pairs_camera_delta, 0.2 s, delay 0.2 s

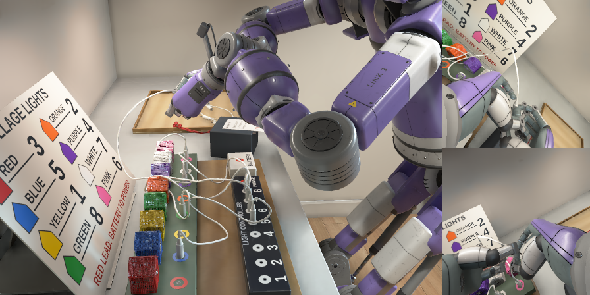R -87 -97 977, -43 81 -40, -84 -20 50, 0, tips 18 36 106, 19 55 107, 7 45 62, -11 43 55. L -90 -109 974, -22 3 98, 66 -74 17, 11, tips 17 -28 107, 17 -65 108, 6 -44 74, -10 -40 66. Base. Camera 465, -1 -92 -40

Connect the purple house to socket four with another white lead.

R: thumb thumb_x=+2 thumb_y=+17 thumb_z=-8 index index_x=+5 index_y=-20 index_z=-19 middle middle_x=+0 middle_y=+0 middle_z=+0 ring ring_x=+0 ring_y=+0 ring_z=+0 | L: position x=+0 y=+0 z=+0 grip=-8 thumb thumb_x=+0 thumb_y=-3 thumb_z=+0 index index_x=+1 index_y=+8 index_z=+0 middle middle_x=+0 middle_y=+0 middle_z=+0 ring ring_x=+0 ring_y=+0 ring_z=+0 | base forward=+0 left=+0 turn_left=+0.0
